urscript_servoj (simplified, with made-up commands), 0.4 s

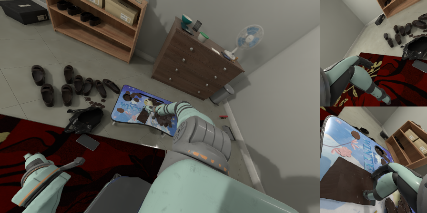R joints 24 64 -61 40 40 28 42, 356 -630 293, 0 0 -100, 98 -19 0, 40, tips 12 14 104, 18 66 105, 3 66 105. L joints 36 2 -44 109 9 -110 84, 466 -26 493, 0 0 -100, -100 0 0, 81, tips 13 10 103, 18 -89 104, 3 -90 105. Torso joints 14. Camera 284 -75 1067, 1 -68 -73, -76 -48 44
right: servoj([0.4226, 1.1123, -1.0642, 0.7030, 0.7032, 0.4956, 0.7326])
right: rq_move(130)
right: set_thumb([0.012, 0.014, 0.104])
right: set_index([0.018, 0.066, 0.105])
right: set_middle([0.003, 0.066, 0.105])
left: servoj([0.6286, 0.0320, -0.7602, 1.9101, 0.1617, -1.9122, 1.4661])
left: rq_move(0)
left: set_thumb([0.013, 0.010, 0.103])
left: set_index([0.018, -0.089, 0.104])
left: set_middle([0.003, -0.090, 0.105])
set_torso([0.014])

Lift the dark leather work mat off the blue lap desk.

right: servoj([0.2631, 1.1222, -0.8329, 0.9219, 0.8367, 0.3606, 0.5105])
right: rq_move(128)
right: set_thumb([0.012, 0.013, 0.104])
right: set_index([0.018, 0.065, 0.106])
right: set_middle([0.003, 0.067, 0.105])
left: servoj([0.6302, 0.0299, -0.7593, 1.9104, 0.1619, -1.9153, 1.4653])
